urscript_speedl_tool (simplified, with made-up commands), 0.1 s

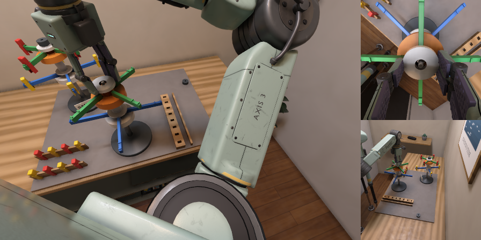R -193 234 294, 0 100 1, 47 0 88, 51. Base. Camera 538, 0 81 59, 100 0 0

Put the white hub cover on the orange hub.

speedl(in_tool([-0.002, -0.003, 0.021, 0.00, 0.00, 0.00]), a=5)
rq_move(166)
set_base([0.000, 0.000, 0.00])
